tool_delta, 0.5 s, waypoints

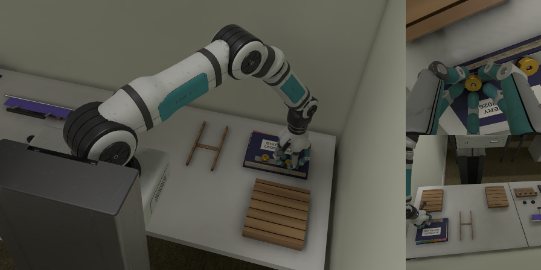R 316 1079 1002, 0 100 0, 0 0 100, 32, tips 0 -24 147, 23 -7 147, 14 19 146, -15 20 147, -23 -8 147. Base. Camera 1135, 2 69 72, 100 -2 0

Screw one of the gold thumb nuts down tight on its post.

R500499500499500382499t500500500i500501500m500501500r500499499l500500500 B500500500
